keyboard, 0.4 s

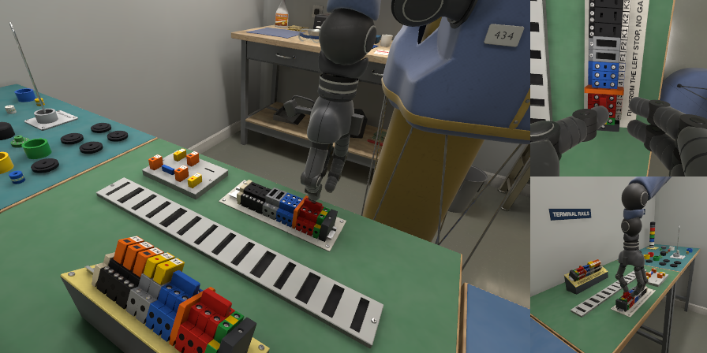R 122 328 460, 0 100 -1, 51 1 86, 23, tips 0 -23 176, 15 22 178, -15 22 178. Camera 418, 3 56 83, 100 -5 0

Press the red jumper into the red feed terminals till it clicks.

> f10 w1
